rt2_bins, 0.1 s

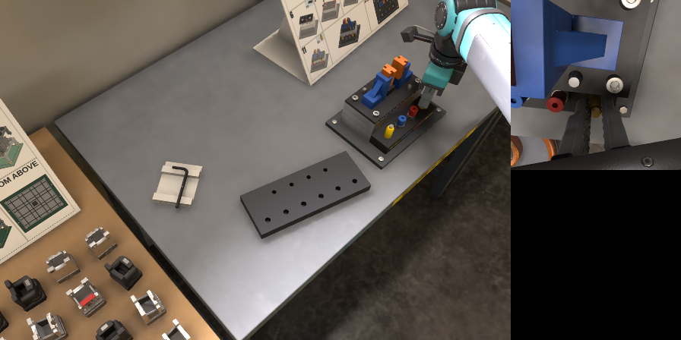R 521 -568 63, 0 0 -100, 14 -99 0, 14. Camera 428 200 823, 32 -44 -84, -81 -59 0

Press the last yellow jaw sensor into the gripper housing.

0 128 128 126 128 128 128 255
